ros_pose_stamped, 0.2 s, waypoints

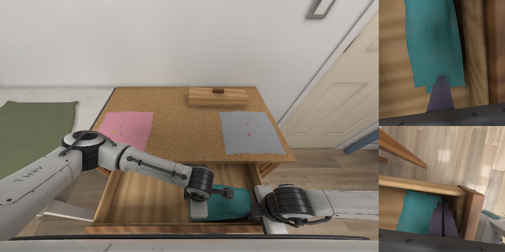R 210 -233 695, 0 0 -100, -100 0 0, 2. L 254 -28 693, 0 0 -100, -100 -1 0, 0. Base. Head 0 50. Camera 147 0 1300, 64 0 -77, 0 -100 0
right_pose: {position: {x: 0.2097, y: -0.2333, z: 0.6954}, orientation: {x: -0.708, y: 0.706, z: -0.001, w: 0.001}}
right_gripper: {position: 0.0022}
left_pose: {position: {x: 0.2544, y: -0.0281, z: 0.6934}, orientation: {x: 0.709, y: -0.705, z: 0.001, w: 0.001}}
left_gripper: {position: 0.0000}
base: {forward: 0.0000, left: 0.0000, turn_left: 0.000}
head: {pan: -0.001, tilt: 0.874}

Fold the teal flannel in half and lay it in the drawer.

right_pose: {position: {x: 0.2097, y: -0.2333, z: 0.6944}, orientation: {x: -0.708, y: 0.706, z: 0.000, w: 0.000}}
right_gripper: {position: 0.0012}
left_pose: {position: {x: 0.2524, y: -0.0281, z: 0.6914}, orientation: {x: 0.712, y: -0.703, z: -0.001, w: -0.002}}
base: {forward: -0.0006, left: 0.0000, turn_left: 0.000}
head: {pan: 0.002, tilt: 0.873}
